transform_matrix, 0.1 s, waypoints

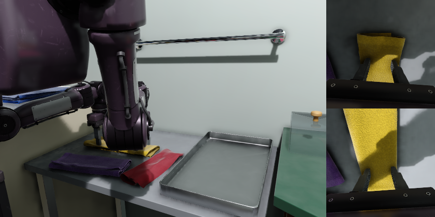R 469 -1 747, 0 0 -100, 100 0 0, 46. L 463 170 746, 0 0 -100, 100 0 0, 46. Base. Camera -257 -477 1104, 86 44 -25, 44 -90 -4
right matrix: 0.001 1.000 0.000 0.469 1.000 -0.001 0.000 -0.001 0.000 0.000 -1.000 0.747; gripper: 0.046
left matrix: 0.005 1.000 -0.003 0.463 1.000 -0.005 0.001 0.170 0.001 -0.003 -1.000 0.746; gripper: 0.046
base: 0.000 0.000 0.000

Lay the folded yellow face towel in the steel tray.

right matrix: 0.001 1.000 -0.001 0.469 1.000 -0.001 0.004 -0.001 0.004 -0.001 -1.000 0.744
left matrix: 0.005 1.000 0.003 0.463 1.000 -0.005 0.003 0.170 0.003 0.003 -1.000 0.743
